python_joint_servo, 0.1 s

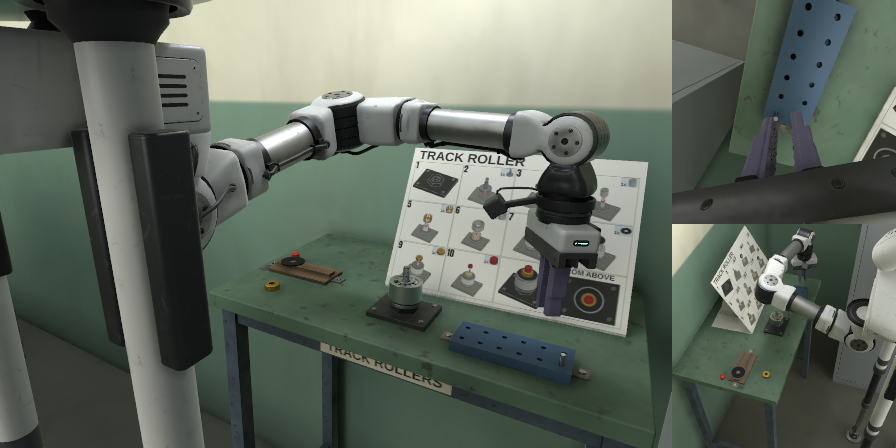R joints 0 103 90 102 77 88 -42, 550 -395 105, 1 0 -100, 87 49 1, 16. Torso joints 620. Base. Camera -85 -439 387, 82 50 -29, 52 -85 0
arm.servo_j([0.004, 1.805, 1.562, 1.778, 1.344, 1.536, -0.725])
arm.gripper.move(0.016)
torso.move(0.620)
base.move(0.000, 0.000, 0.000)

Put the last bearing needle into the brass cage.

arm.servo_j([0.072, 1.766, 1.621, 1.730, 1.389, 1.488, -0.798])
